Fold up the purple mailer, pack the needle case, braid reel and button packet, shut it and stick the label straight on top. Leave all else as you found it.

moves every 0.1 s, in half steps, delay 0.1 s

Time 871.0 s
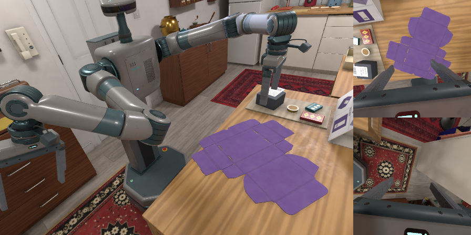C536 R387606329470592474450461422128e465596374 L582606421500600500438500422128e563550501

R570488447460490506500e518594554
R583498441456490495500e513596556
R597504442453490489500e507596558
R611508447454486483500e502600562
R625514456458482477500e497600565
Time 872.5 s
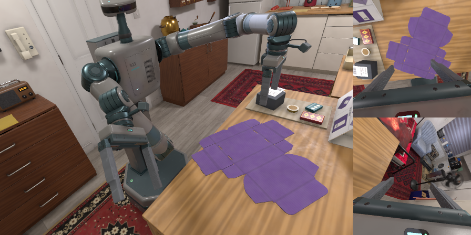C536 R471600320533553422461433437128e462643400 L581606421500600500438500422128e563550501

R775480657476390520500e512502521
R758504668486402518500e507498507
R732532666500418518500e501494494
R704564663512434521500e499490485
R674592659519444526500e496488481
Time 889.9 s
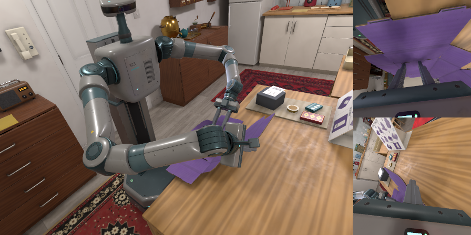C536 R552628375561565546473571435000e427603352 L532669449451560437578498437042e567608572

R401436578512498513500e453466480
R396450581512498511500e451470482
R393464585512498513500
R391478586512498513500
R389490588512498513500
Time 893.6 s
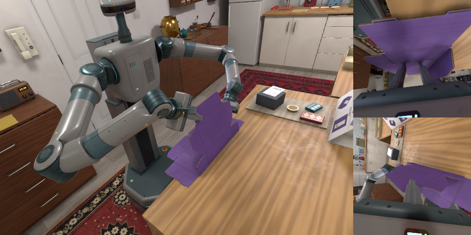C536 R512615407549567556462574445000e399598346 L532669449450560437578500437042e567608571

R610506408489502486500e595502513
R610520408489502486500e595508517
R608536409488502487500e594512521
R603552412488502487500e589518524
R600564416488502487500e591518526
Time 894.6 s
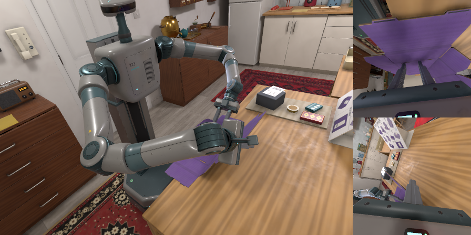C536 R552627373560564548474573436000e428603353 L532669449450560438578500438042e567608571

R462534405 L495518503
R436526391496502497500 L494502501
R424526389 L491484494505500497503
R416530408502502502500e460496488 L487480475509500494500
R409536437505500505500 L481480451514500489505
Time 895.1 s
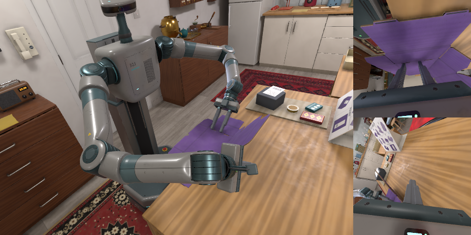C536 R546635355562564546476571434000e424606352 L532669449451561438578500437045e568607571

R400544478512500513500 L470488423522500484500
R395556514519500518500 L462498403527500479504
R394564542524500523500 L463502391527500477500e519464343
R393568558526498525500 L465506397527500477500
R401568566524498523500 L473512419520500482500
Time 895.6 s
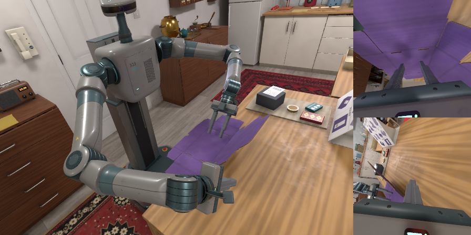C536 R528644351557565551469574440000e410609350 L527666435457573447578501437054e572602550

R417570569520498520500 L480520445515500487500
R445572573516498513500e468528508 L487532471
R469572571 L494536487
R488554553 L496532497
R494532529
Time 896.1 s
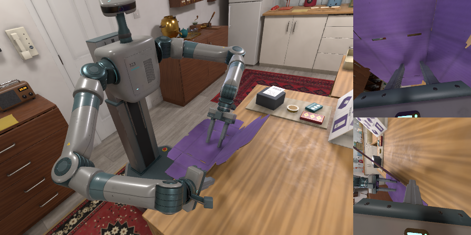C536 R514656363549564559460577449000e398615351 L524670423463582455578500437054e572599531

hold
hold
hold
hold
R507522518500504500500
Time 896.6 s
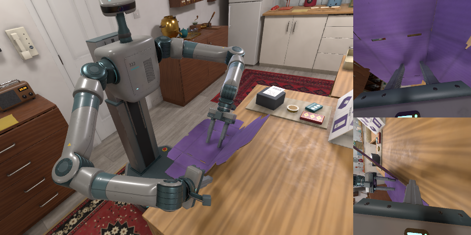C536 R512661368548564560460577450000e398617352 L524670423463581455578500437054e572599531

R511540537500506500500
R509548547500506500500
R501540545500506500500
R480520541
R457504542
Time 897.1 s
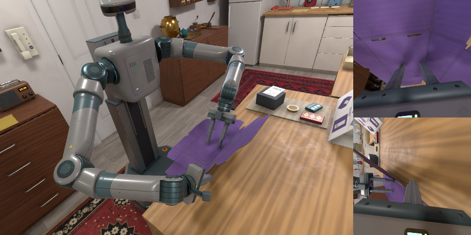C536 R514667375550564558458577451000e396620353 L524670423463581455578500437054e572600531

R447482551
R449468559
R466462571
R484462578
R508468581502498500500
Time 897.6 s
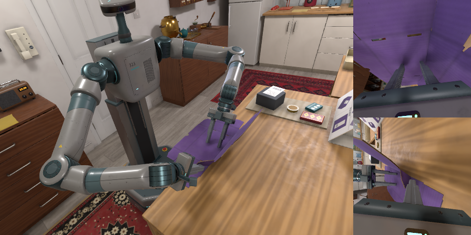C536 R506664385551565557458576451000e386619353 L524670423463581455578500437054e572600531

R529476579
R551490571e573508500
R566502560
R575518543
R578530528
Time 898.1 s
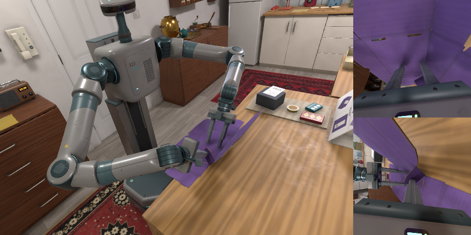C536 R513660401550564558458576451000e392619352 L524670423463581455578500437054e572599531

R558528514
R528516503
R476494489
R433478477
R407476455
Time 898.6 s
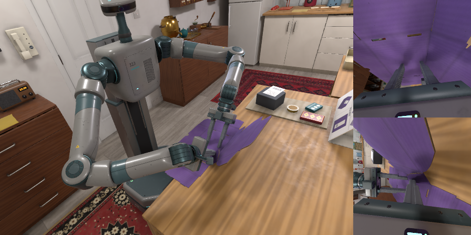C536 R520662403550564558458577451000e401622354 L524670423463581455578500437054e572599531

R402482440
R407492443502500498500
R411500458505500495500
R402504489510498492500
R391504515515498487500e393484513
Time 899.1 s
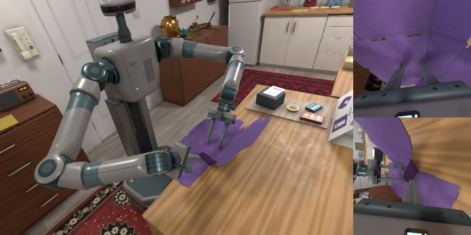C536 R502659394551563558459578452000e383617352 L524670423463581455578500437054e572599531

R379504535520500484500e382480521
R373504544522500482500e375472526
R370510548527500479500
R372518548529500475500
R379530543534500472500
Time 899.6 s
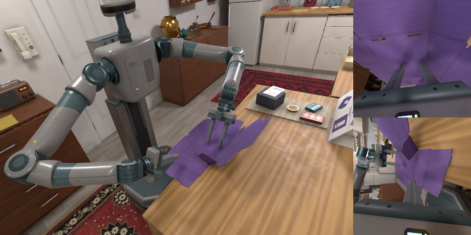C536 R478659401558548566469588464000e357612357 L524670423463581455578500437054e572600531

R393542538534500470500
R419558527535500468500
R447572518535500468500e482602562
R479580514535500468500e507644577
R500578512532500472500e525664591
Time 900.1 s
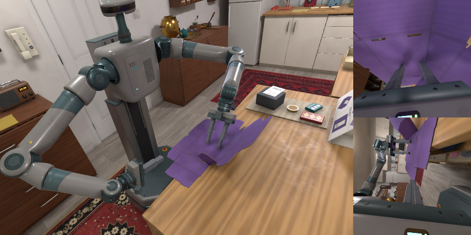C536 R460669408564519574488598486000e341617366 L524670423463581455578500437054e572600531

R521562527524500480500e532646586
R540540545e534618574
R562520567
R577508585
R587502595
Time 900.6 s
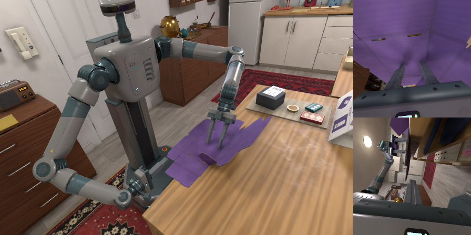C536 R466678416565502576499600499000e345643383 L524670423463581455578500437054e572600531

R585498596
R562498569
R535500540
R512504513500500500500
hold
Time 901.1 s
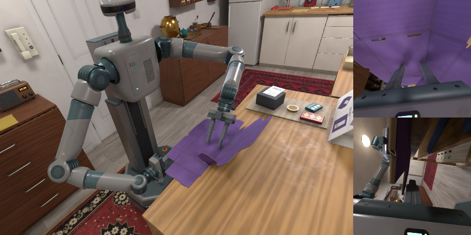C536 R479678431565502576498600499000e353653387 L524670423463581455578500437054e572600531

hold
hold
R498480500493500505500
R496460501486500511500
R498444500476498520500
R498444498470498527500e510398398
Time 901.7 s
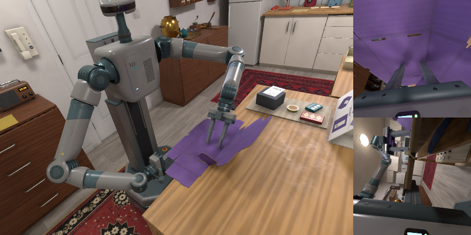C536 R480676431565504576498600497000e353651385 L524670423463581455578500437054e572600531

R504444493468498528500e528390391
R508446489466500530500
R515450485466500528500
R520456480466500530500
R523462476466500528500
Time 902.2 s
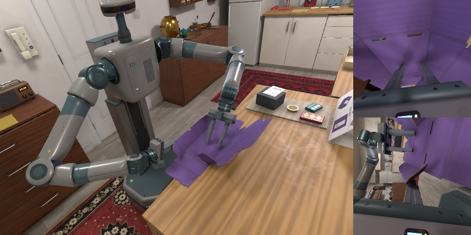C536 R481665430561534571477594474000e356630366 L524670424462581456577501437054e572599531

R528468471466500528500
R541476457471500523500
R554484445478500518500
R561498439
R561510439 L494526499502500498500
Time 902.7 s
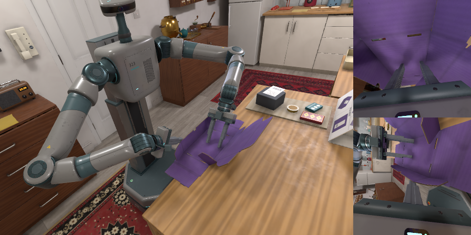C536 R487658425552558562462581456000e369621356 L524670423463581455578500437054e572600531

R546514454
R529514469498502500500
hold
L491526502502502498503
L491526502502502498503
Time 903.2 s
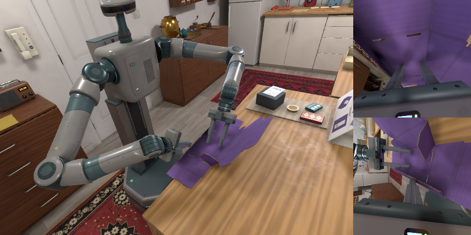C536 R495659418551561561460579454000e377622355 L525670423464581454578500438053e572599531

hold
hold
R498504498
R476498516
R449494539
R432504556505500495500
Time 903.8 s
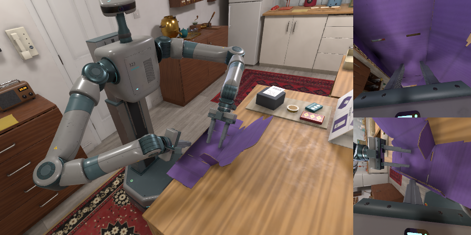C536 R494658419551561560460579453000e376622355 L525670423464581455578500437054e572599531

R427518559512500490500
R435530552522500482500
R441536539527500479500
R445536509514500489500
R446534475498500502500
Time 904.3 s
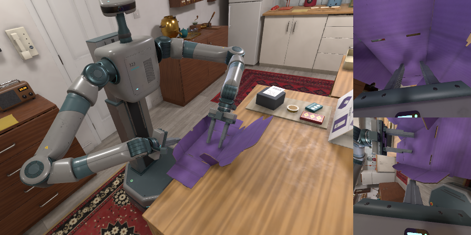C536 R482661429556552565466585461000e362622359 L525670423464581455578500437054e572599531

R445530448480500516500
R446530434473500523500
R456524426478500520500
R468520424485500513500e498466487
R481514441e504480491
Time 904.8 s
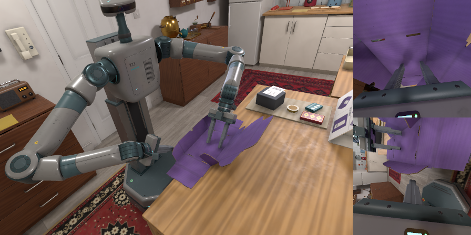C536 R472667419551562559459578453000e354614358 L525670423464581455578500437054e572599531

hold
hold
hold
hold
R513504476
R529502455
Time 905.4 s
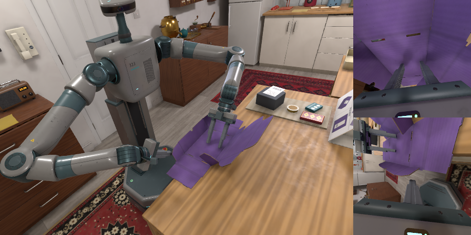C536 R471668414550564558458576451000e353611358 L525670423464581455578500437054e572599531

R547496440
R554486441
R564480456
R571476473
R575476492
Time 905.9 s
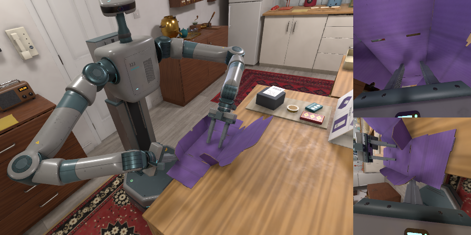C536 R479666405550564558458577451000e360614356 L525670423464581455578500437054e572599531

R575478511
R569482532
R562488549
R549496563
R535506572
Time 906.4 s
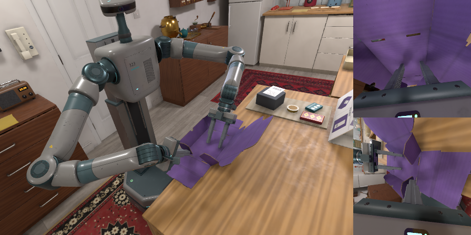C536 R494662408550564558458576451000e374620355 L525670423464581455578500437054e572599531

R519514577
R505522576
R497520555
R497512526
R498498481
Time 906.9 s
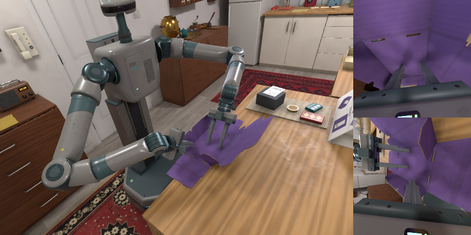C536 R498664421550565558458576451000e382626356 L525670423464581455578500437054e572599531

R499486445
R490482418
R475484411e478462486
R454486413
R442486421500498500510 L491522502
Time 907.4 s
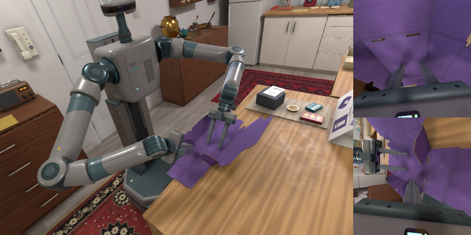C536 R497662414550564558458577451000e379622355 L525670423464581455578500437054e572599531

R447482438492490498507 L493500507500502498500
R464480456482482496500 L497476514498504498491
R481476472474474495507 L509458535493514493500
R491474482469468492512 L526442554484524489484
R496472487467466491500 L540440575478532486500e512470616
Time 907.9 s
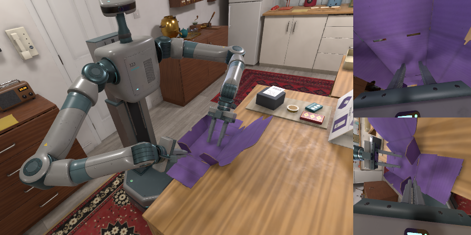C536 R489658402548567557462574445005e371614353 L524669424464582455577499436045e573598533

R500472490465466493506 L546444587475538483489e506474632
R504472491465466493500 L551448590475540483500e501476639
R506474491465466493506 L554452588475540483493e494480633
R508476491465464491500 L555460580475540481500
R509480494467464491511 L557470571476540477497
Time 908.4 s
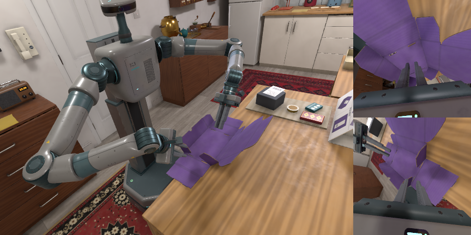C536 R490652400538578550483559421028e379610350 L534656441462578451558479421017e574592555

R511484496469464494500 L558482558479538473500
R512488500470462496512 L558490548480536469496
R512492502472460498500 L559496542480536469500
R512494502474458499513 L560500538480536467500
R512496502475458501500 L562502535480536467500
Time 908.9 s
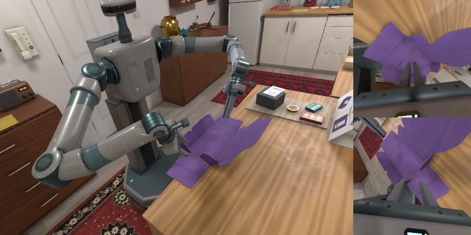C536 R492648399530586541507540409051e389608348 L546651453463577449530458414010e572590570

R511498504475458501513 L563504533480536467490
R511500506475458501500 L564506529480534467500
R513502507475456501513 L562506525480534467500
R515504507475456501500 L558508516482534466500
R515504507475456501512 L556510503482536466500
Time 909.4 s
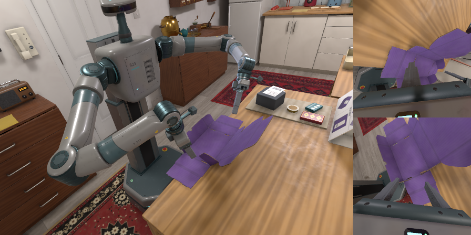C536 R495647400519593532534525409090e403606348 L560652460467578446498443418000e569591578

R515504507476458499500 L553514490485536464500e501504496
R515504509476458499513 L549518477485536464500
R516504509476458499500 L546520464487534465500
R516504509475458501513 L543522456487534465500
R516506509475458501500 L542522451487536465500
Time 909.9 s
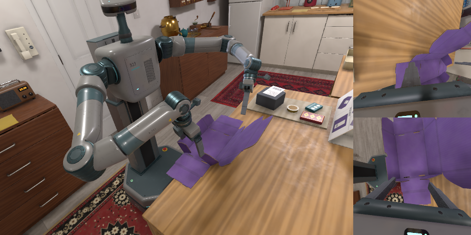C536 R499647402511597521560510421115e416603349 L571655458472579445465439429000e570592576

R515504509475458501500 L540522451488534467500
R509504506482470500500 L527516465491524476500
L513510478
hold
hold
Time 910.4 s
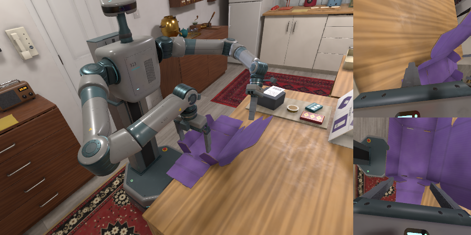C536 R502648404506599509577501436128e426601351 L578658451476580445441443443000e571595568

L496500499500500498500
R498502500 L496500499
hold
hold
hold
